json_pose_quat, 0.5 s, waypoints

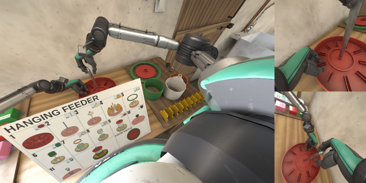R 520 -35 200, 2 2 -100, 70 72 3, 23, tips 15 29 124, 24 66 126, 6 66 125, -10 41 64, -22 39 57. L 568 46 28, -22 -36 -91, -87 48 2, 5, tips 15 -32 124, 15 -61 125, 6 -43 74, -10 -40 66, -22 -39 60. Base. Head -31 50. Camera 88 -40 518, 50 -33 -80, -52 -85 3
{"right": {"position": [0.520, -0.035, 0.200], "rotation": [0.007, 0.377, 0.926, 0.013], "gripper": 0.023, "thumb": [0.015, 0.029, 0.124], "index": [0.024, 0.066, 0.126], "middle": [0.006, 0.066, 0.125], "ring": [-0.010, 0.041, 0.064], "little": [-0.022, 0.039, 0.057]}, "left": {"position": [0.568, 0.046, 0.028], "rotation": [0.189, 0.497, -0.840, 0.102], "gripper": 0.005, "thumb": [0.015, -0.032, 0.124], "index": [0.015, -0.061, 0.125], "middle": [0.006, -0.043, 0.074], "ring": [-0.010, -0.040, 0.066], "little": [-0.022, -0.039, 0.060]}, "base": [0.000, 0.000, 0.000], "head": [-0.549, 0.878]}

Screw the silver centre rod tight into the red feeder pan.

{"right": {"position": [0.524, -0.036, 0.198], "rotation": [-0.003, -0.083, 0.996, 0.013], "gripper": 0.022, "index": [0.024, 0.065, 0.126], "ring": [-0.010, 0.040, 0.066], "little": [-0.021, 0.039, 0.059]}, "left": {"little": [-0.021, -0.039, 0.060]}}
